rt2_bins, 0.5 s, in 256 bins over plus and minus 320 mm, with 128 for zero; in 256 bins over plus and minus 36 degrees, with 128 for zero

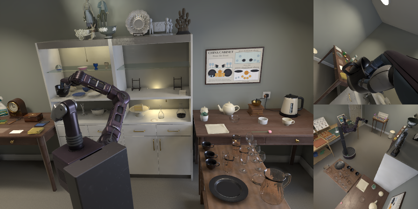R 515 -218 1439, 55 -1 -84, 84 9 54, 0, tips 13 35 104, 17 47 105, 3 43 105, -11 43 102, -23 40 91. Base. Camera -768 375 1790, 62 -70 -35, -76 -65 -6

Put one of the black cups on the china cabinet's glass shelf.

0 129 128 128 128 128 128 255 128 128 128 128 128 128 128 128 128 128 128 128 128 128 128 190 139 85
